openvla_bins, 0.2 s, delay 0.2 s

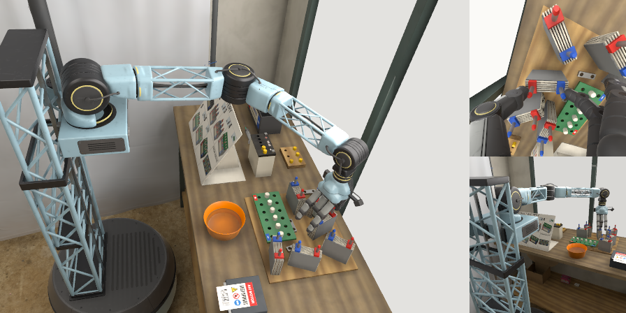R 332 194 1338, -9 73 68, -84 31 -44, 67, tips 0 -48 176, 30 110 169, 0 42 178, -30 110 169. Base. Camera 1168, 8 -73 -68

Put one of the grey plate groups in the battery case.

128 122 123 128 128 128 88 128 128 128 128 126 128 128 128 128 128 125 130 128 128 128
